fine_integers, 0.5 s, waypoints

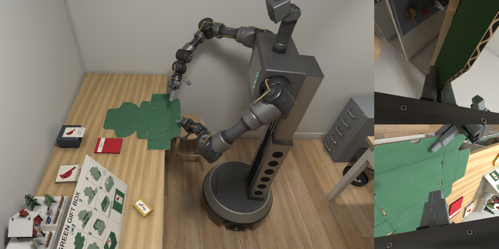R 567 -135 943, 16 65 -74, -33 75 58, 0. L 512 -55 827, 70 -61 -37, 51 7 85, 3. Base. Camera 399 1097 1976, 3 -70 -71, -99 -10 5
56714,-13458,94324,-3793,26817,9602,0,51174,-5480,82746,15844,11543,2975,266,0,0,0

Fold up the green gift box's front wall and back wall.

56732,-13469,94302,-3794,26812,9591,427,45348,-4257,83977,16413,14447,-571,0,-2,0,5
